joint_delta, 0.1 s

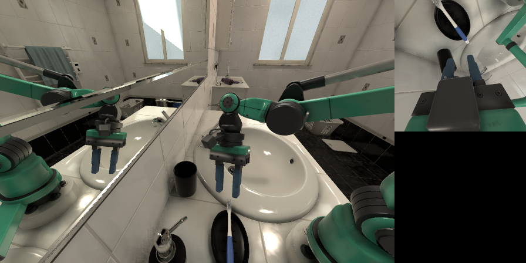R joints -17 -4 115 25 106 91, 188 134 163, -38 31 -87, -89 -37 26, 26. Camera 75 289 411, 71 -48 -51, -56 -83 0

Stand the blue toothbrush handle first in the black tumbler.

R530583626503537385500
